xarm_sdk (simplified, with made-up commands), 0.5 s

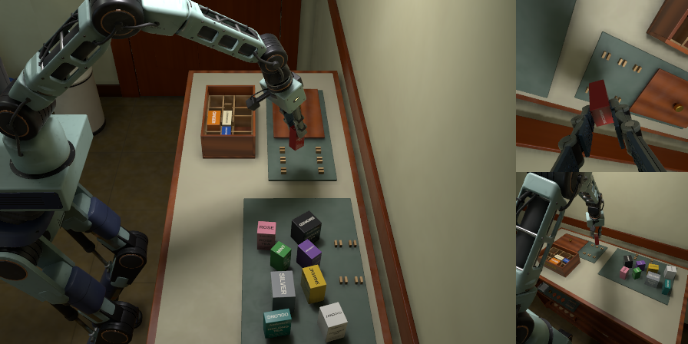R 650 147 195, 28 21 -93, -62 78 -1, 25. Base. Camera 528 -906 1077, 1 71 -71, 100 -1 1
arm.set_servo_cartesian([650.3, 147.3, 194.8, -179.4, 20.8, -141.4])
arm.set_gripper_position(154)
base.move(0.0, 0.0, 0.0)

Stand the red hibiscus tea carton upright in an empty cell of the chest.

arm.set_servo_cartesian([574.5, 242.8, 195.2, -180.0, 20.8, -118.2])
arm.set_gripper_position(81)
base.move(-0.2, 0.1, 0.0)
